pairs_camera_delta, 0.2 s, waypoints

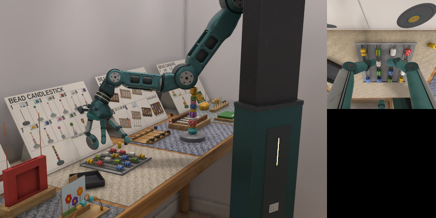R -228 124 1599, 6 98 20, 86 -15 50, 91, tips 0 -24 152, 20 11 152, -100 58 134. Base. Camera 560, 1 -97 -23

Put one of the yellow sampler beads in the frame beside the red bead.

position x=-23 y=+16 z=-33 rotation rx=-0.2 ry=-0.5 rz=+0.3 grip=+1 thumb thumb_x=+0 thumb_y=+0 thumb_z=+0 index index_x=-1 index_y=+0 index_z=+1 middle middle_x=+0 middle_y=+0 middle_z=+0 | base forward=+0 left=+0 turn_left=+0.0
